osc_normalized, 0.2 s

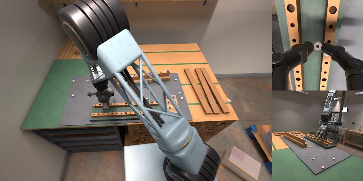R 533 349 111, 1 1 -100, 100 -7 1, 13, tips 0 -19 176, 30 111 168, 0 17 179, -30 112 167. Camera 14 195 939, 60 -7 -80, -11 -99 0

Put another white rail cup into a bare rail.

[-0.218, -0.129, -0.014, 0.000, 0.000, 0.000, 1.00, 0.000, 0.000, 0.000, 0.000, 0.000, 0.000, 0.000, 0.000, 0.000, 0.000, 0.000, 0.000]
